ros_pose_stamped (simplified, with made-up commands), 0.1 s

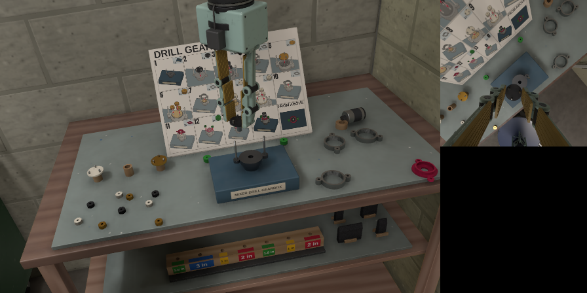R 594 -471 203, 1 2 -100, -77 -64 -2, 41. Camera -162 -364 637, 82 -6 -56, -15 -98 -11
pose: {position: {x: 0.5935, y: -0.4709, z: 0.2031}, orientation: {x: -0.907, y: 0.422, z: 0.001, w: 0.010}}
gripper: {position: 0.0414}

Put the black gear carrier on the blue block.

pose: {position: {x: 0.5852, y: -0.4893, z: 0.1781}, orientation: {x: -0.906, y: 0.423, z: 0.001, w: 0.001}}
gripper: {position: 0.0339}
